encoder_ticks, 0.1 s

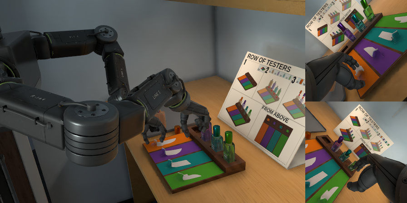R joints 77 46 -86 104 53 -60 48, 568 -141 163, 0 0 -100, 95 31 0, 39, tips 13 13 104, 20 65 106, 5 65 105, -8 34 55, -18 33 50. L joints 87 25 -126 112 30 -66 113, 473 69 37, 0 1 -100, -100 0 0, 39, tips 12 -14 105, 20 -65 105, 5 -65 105, -8 -34 55, -18 -33 50. Torso joints 752. Base. Camera 344 -901 604, 13 91 -39, 97 -19 -12
2924,2576,1071,3234,2655,1370,2591,39,13,13,104,20,65,106,5,65,105,-8,34,55,-18,33,50,3043,2337,612,3321,2391,1297,3338,39,12,-14,105,20,-65,105,5,-65,105,-8,-34,55,-18,-33,50,752,0,0,2048

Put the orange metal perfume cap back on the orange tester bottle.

2924,2576,1071,3234,2655,1370,2591,39,13,13,104,20,65,106,5,65,105,-9,34,55,-18,33,49,3081,2353,630,3359,2430,1279,3318,39,12,-13,105,20,-65,105,5,-65,105,-8,-34,55,-18,-33,49,752,0,0,2048
